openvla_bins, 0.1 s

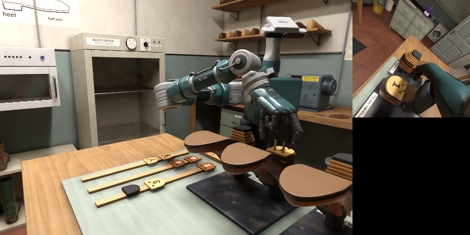R 267 57 602, 1 98 22, 59 17 -79, 64, tips 15 7 124, 24 86 125, 7 86 125, -10 40 64, -21 38 58. Base. Camera 1208, 1 -97 -23

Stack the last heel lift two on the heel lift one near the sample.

117 124 139 127 129 130 170 128 128 128 128 128 128 128 128 128 128 128 128 128 128 129 128 128 128
